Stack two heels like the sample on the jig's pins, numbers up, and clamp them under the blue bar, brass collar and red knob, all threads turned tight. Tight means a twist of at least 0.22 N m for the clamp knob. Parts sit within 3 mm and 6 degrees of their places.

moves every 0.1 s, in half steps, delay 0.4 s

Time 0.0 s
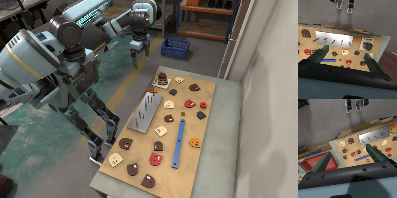C547 R439616371500600500546500589110e380589330 L486639443500600499546501589110e497597518

hold
R500494500e510508494 L500494500e505506497
R498480501e527518487 L498480501499500498500e512512493
R498466501499500498500e534512488 L500464500e513504490
R498452501e523488496 L498452501499500498500e508492489
R497440502499500498500e507464505 L497440499e502482487
R497444502e498456508 L498444501e499478489
R497450502e492452509 L498450501499500498500e494474494
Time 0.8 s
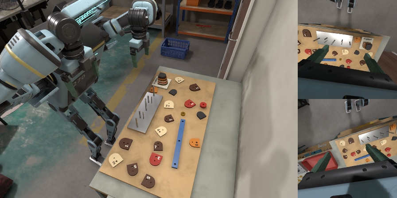C547 R439613371500600500546500589110e383590329 L486636443500600499546501589110e498598518

R498458501e491456508 L500458500e492472498
R500456500499500498500e490454510 L499456498e489470497
R500460500e488458511 L500458500e486470496
R500466500500500500500e490464510 L498466501e487478498
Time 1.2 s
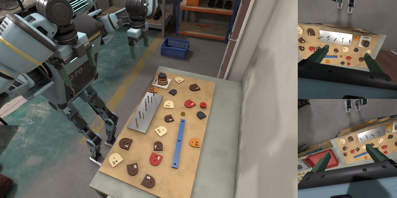C547 R438601371502600499547500589110e385584329 L486624443501600498546501589110e499595516

R502472499501500502500e492470511 L500474500501500502500e486486496
R505480497501500502500e489468513 L503480498e482490496
R509496495502500503500e492480509 L507498496502500503500e487504493
R509508495 L505510497e496516493
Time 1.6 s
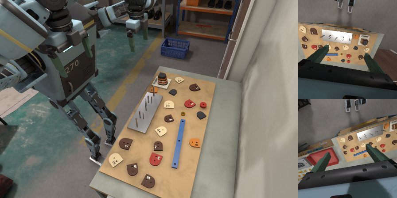C547 R438591372502600499546500589110e383574332 L486614443502600498546501589110e496588515

hold
hold
hold
hold
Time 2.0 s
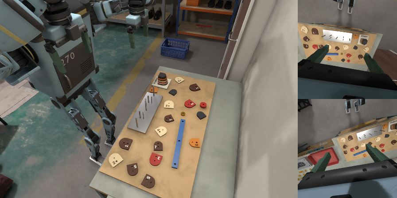C547 R439588371500600500546500589110e381568334 L486611443500600499546501589110e493586514

B504500501
B514500504
B528501508
B542501512
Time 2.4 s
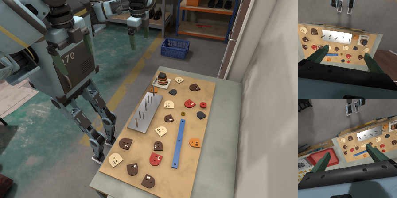C547 R439589371500600500546500589110e381569334 L486612443500600499546501589110e493588513

B552501515
B559502517
B561502518
B561502518
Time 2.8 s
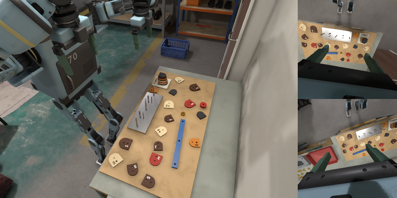C547 R447588369501600500545500589110e388569332 L493611442500600499545501589110e498588512

B555502516
B547502514
B537501511
B523500507
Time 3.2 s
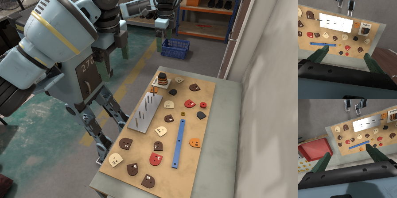C547 R476588361500600500540500591110e416569322 L518611436500600499540501592110e517588507

B509500503
hold
hold
hold
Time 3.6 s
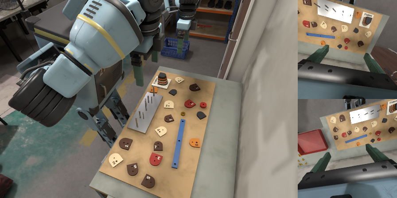C547 R498589356500600500537500593110e441569314 L537612433500600499536501593110e534588504

hold
hold
hold
hold
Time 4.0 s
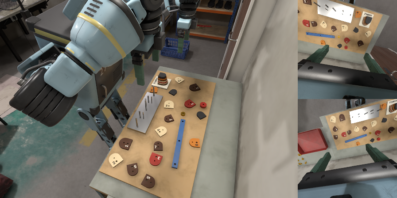C547 R497588357500600500537500593110e444569314 L536611433500600499536501593110e536588504

hold
hold
R502512499500504500500 L506510503500504500500e497496511
R497528499500510500462e486500492 L511524512500508500462e496490525
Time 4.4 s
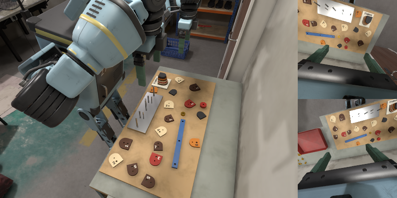C547 R498588356500600500537500593110e444569313 L537611433500600499536501593110e536588504

R493560499500522500500e475506484 L525552527500516500500e493494545
R490592499500534500500e476526474 L537582541500524500500e492506559
R488608500500540500500e477538472 L547594547500528500500e492524559
R487618501500544500500e480544472 L547604547501530502500e496548550
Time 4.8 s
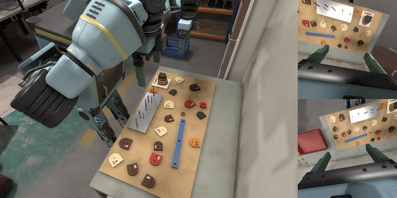C547 R498590356500600500539500592110e444569313 L537613434500600499538501593109e536588505

R482616501502544499500e479544475 L546606545500532500500e496556546
R476618502502544499500e480546477 L543610544500532500500e494556542
R471616505500544500500e485544481 L541610544500532500500
R469614506500544500500e486544483 L539610540499532498500
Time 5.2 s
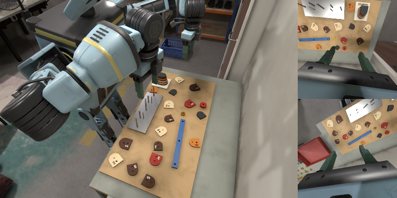C547 R495610356500600500560500580072e439574309 L546630442500600500554501584072e534589516

R468614504500544500500e487544485 L537612537499532498500
R464616506500544500500e488546486 L536616535500532500500
R461612508500544500500e489548488 L535614533500530500500e490554510
R459610509502544499500e490550490 L531614531500530500500e491554505
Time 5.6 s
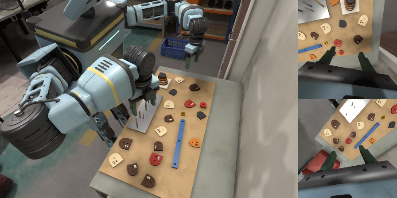C547 R490636357500600500583500556072e435583304 L555654452499600500572501569072e533601525

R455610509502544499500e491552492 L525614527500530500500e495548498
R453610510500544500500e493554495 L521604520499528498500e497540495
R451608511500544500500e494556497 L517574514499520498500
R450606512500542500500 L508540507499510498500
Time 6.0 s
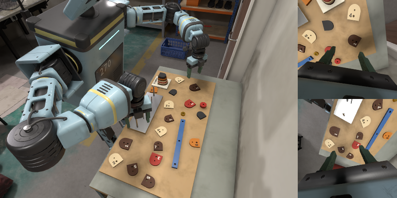C547 R483657358500600499595500530072e432593301 L562676458500600500585501553072e531612528

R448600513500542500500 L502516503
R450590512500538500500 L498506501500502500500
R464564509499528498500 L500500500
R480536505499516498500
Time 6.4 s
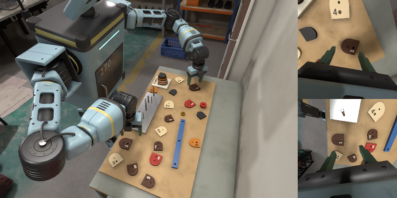C547 R471684361500600500600500493072e431605299 L567698464500600500594500535072e530621527

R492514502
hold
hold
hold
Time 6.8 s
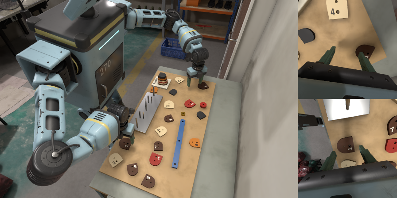C547 R462701364500600500595500470072e429617300 L567700464500600500594500533072e530622527

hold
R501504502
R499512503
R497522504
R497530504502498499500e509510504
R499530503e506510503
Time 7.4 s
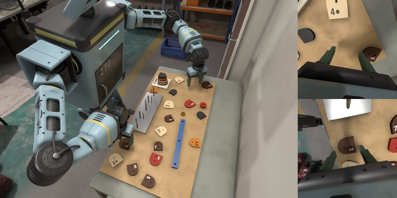C547 R461702364500600500595500469072e429618300 L567700464500600500594500533072e530622527

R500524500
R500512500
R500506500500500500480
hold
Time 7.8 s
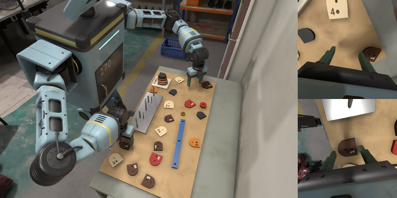C547 R461706364500600500595500469072e430620301 L567700464500600500594500533072e530622527

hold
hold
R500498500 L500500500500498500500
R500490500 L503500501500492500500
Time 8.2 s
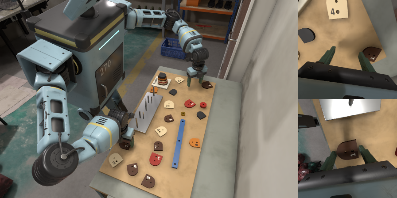C547 R461709364500600500595500469072e430622301 L567700464500600500594500533072e530622527

R503476501 L505500502500480500500
R512450505500490500500 L511500503500454500500
R525424511500474500500 L519500505502430499500
R547406526500446500500e553440509 L522500506502414499500
R568402540499420503500 L522500506500408500500
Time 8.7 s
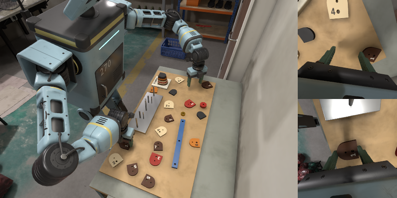C547 R461709365500600500595500469061e430622301 L567700464500600500593500536072e530622527

R576408549498408501500 L525500507500406500500e502500495
R574420555500402500500 L526500506500406500500e502498492
R566446559500400500500 L524500505500404500500e502502492
R559474563500400500500 L523502508500404500500e501506493
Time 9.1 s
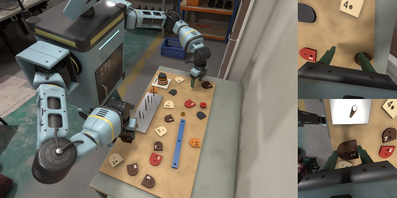C547 R466694367501600501600499490061e435613301 L571700465500600500567500574072e530623526

R552490567500400500500 L525500507501406497500e501504493
R545496569500400500500 L525498507501406497500e502504492
R537500573502402499500 L522500506500406500500e504506491
R530500577502402499500 L524500505500404500500e503506489
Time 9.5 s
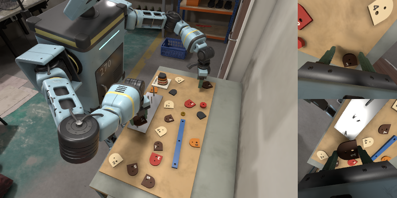C547 R482677379500600500581500558061e454600310 L576700466500600500502500600072e531624525

R523500581499400498500 L525498507500404500500e503504489
R517500582499400498500 L525500507500406500500e502504487
R509500589500398500500 L523502508500404500500e502504487
R503500590502400499500 L522500506499406498500
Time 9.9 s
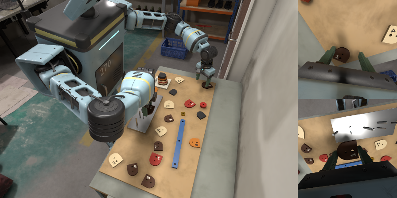C547 R492676394499600500521500598061e469599323 L581700468500600500437500577072e531625523

R494508588502406499500 L519500505501418497500
R491518581500416500500 L516502505502436499500
R491536558500442500500 L510500501500462500500
R494550531500470500500 L504502500500484500500
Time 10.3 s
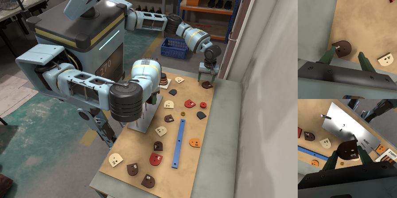C547 R496676412500600500448500586061e481599339 L586700469500600500401500517072e532626520

R497544511502488499500 L502502499500496500500
R499528503
R500514500
hold
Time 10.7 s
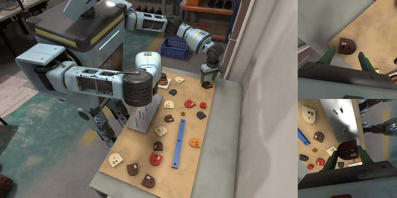C547 R495680428500600500409500542061e488603355 L589700470500600500405500469072e532627518

hold
hold
hold
R501502497
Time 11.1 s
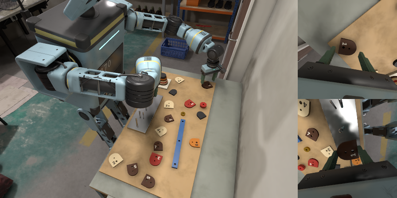C547 R494687430500600501407500536061e488607357 L590700470500600500405500468072e532627518

R503504496498500501500
R505508497
R505508497
R503508496
R501508497
R500508500
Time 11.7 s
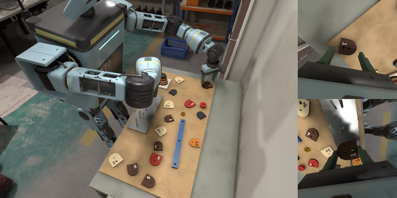C547 R495688430500600500407500537061e488607357 L590700470500600500405500468072e532627518

R500508500
R500508500
R500506500
R500506500
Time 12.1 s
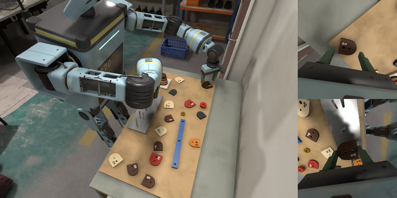C547 R495689429500600500407500537061e488608357 L590700470500600500405500468072e532627518

R500506500
R500506500
hold
hold
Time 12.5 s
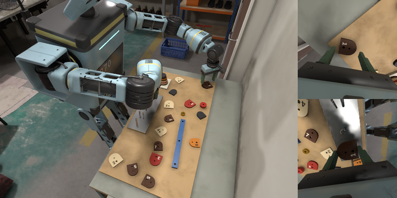C547 R495691429500600500407500537061e488609357 L590700470500600500405500468072e532627518

hold
R501508502 L498506501
R501520502499500498500 L497512499
R500536500 L497524499
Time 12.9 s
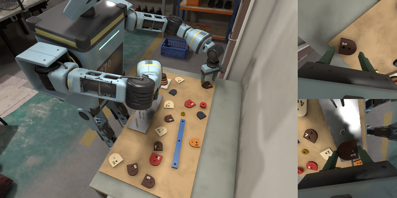C547 R495692429500600500407500537061e488610357 L590700470500600500405500468072e532627518

R500548500 L497532499
R500550500 L497534499
R500540500 L500526500
R500524500 L501516502
R500510500500500500510 L500506500498500501480
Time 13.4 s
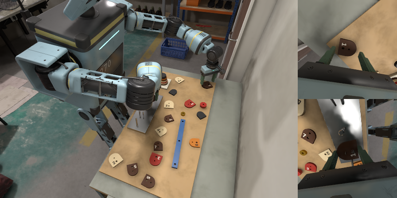C547 R495696429500600500407501537061e488612358 L589703470500600500405500468072e532628517

R500502500500500500509
hold
hold
R501498502
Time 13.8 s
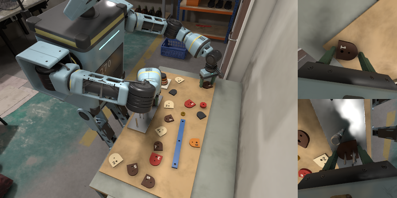C547 R495705429500600500407501537061e488618360 L589708470500600501405500468072e531631516

R500490500 L500490500
R500476500 L499476498500502500500e503482510
R500448500 L490448494500512500500e505468520
R499422498500502500500 L475424484500528500500
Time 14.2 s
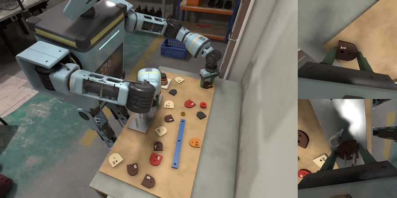C547 R495705429500600500407501537070e488618360 L589709470500600500405500468061e531631516

R503406489500510500500 L449406467500554500500
R506406474500522500500 L424402451500578500500
R516420438500550500500e479444438 L411408440500594500500
R523440407500576500500e464454415 L407420437501600502500
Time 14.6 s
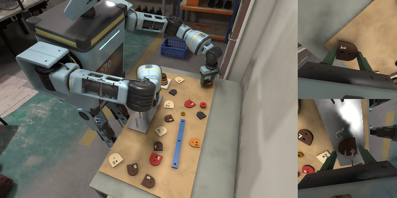C547 R495697429501600500407501537070e488614359 L588701469500600500404500474061e532628518

R522468391501592502500e453474405 L405446437501600502500
R515490388501598502500 L406472436501600502500
R507500390500600500500 L405494437501600502500e513496470
R500498394499602498500 L406498438500600500500e512496464
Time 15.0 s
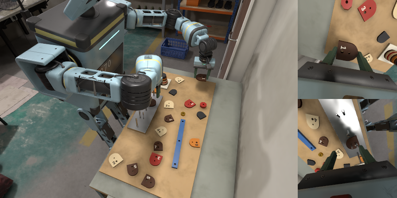C547 R498679420501600499421501561070e486602350 L571681458501600499406501533061e532620524

R489500403500602500500 L406500438500600500500e511500455
R481498405500602500500 L407498437501600502500e512500447
R471502411500600500500 L408500439501598502500e512502440
R463500413500600500500 L407500437498600501500e508502433
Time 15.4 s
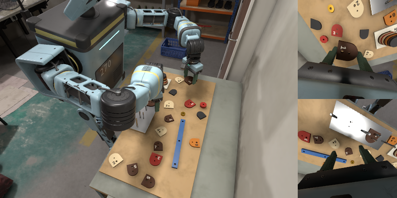C547 R500676396500600500481500598070e475598330 L551675444501600500453500588061e534616520

R455500420500600500500 L407500437498598501500e507502427
R447500422500602500500 L407498437500600500500e504500417
R436502428500600500500 L406500438500600500500e499502413
R428502433499600498500 L407498437500600500500e493498410
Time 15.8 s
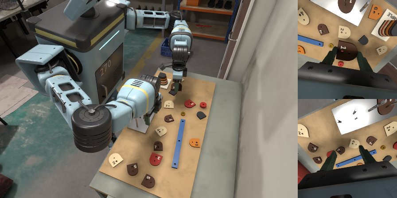C547 R495676376500600500554500584070e460598314 L531675431501600500526500597061e536617509

R416522437500602500500 L407500437500600500500e488498406
R409542441500602500500 L408502439500598500500e483498404
R402564445500600500500 L412508442500594500500e478502407
R399576451500596500500 L422516447498584501500e472506417
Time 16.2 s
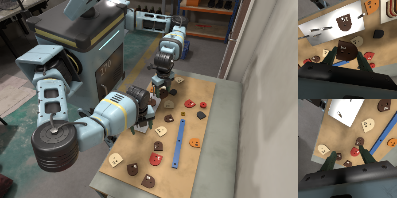C547 R483676360501600500597499524070e440599303 L511675417501600500585500553061e537617492

R412580462500580500500 L448536465498558501500
R431576475500560500500 L471550482500532500500
R461556488500532500500 L490546494501512502500
R489530497500512500500 L499528498
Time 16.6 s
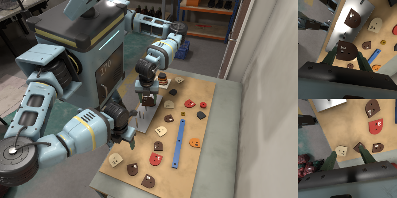C547 R466684349500600500591499459070e414605296 L494676406501600500600499492061e533616471

R500512500 L501514502
hold
L500500500
hold
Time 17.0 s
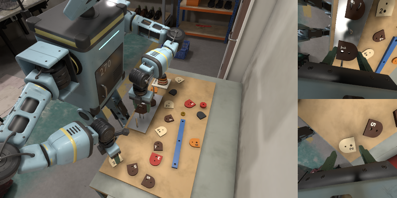C547 R450700343500600500564500423070e399611297 L486685400500600500593500463061e529621463

hold
hold
L499502498499500498500
L496504497
L495508498501500497500
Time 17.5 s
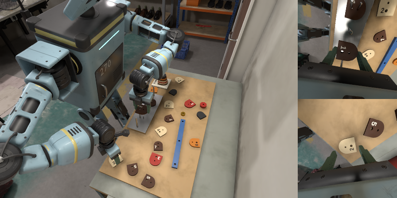C547 R450701343500600500563500423070e399612297 L486687400500600500593500463061e529622463

L497510499
L499510498
L500508500
L500508500
L500508500
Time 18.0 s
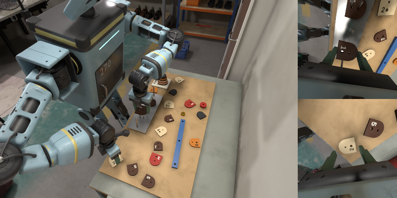C547 R450701343500600500563500423070e399612297 L485688400501600500593499463061e529622462

L500506500
L500506500
hold
L500502500
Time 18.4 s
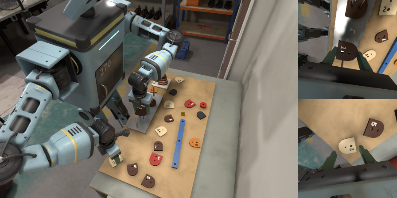C547 R450701343500600500563500423070e399612297 L485689400502600500593499463061e528624462

hold
hold
L500506500
L500512500
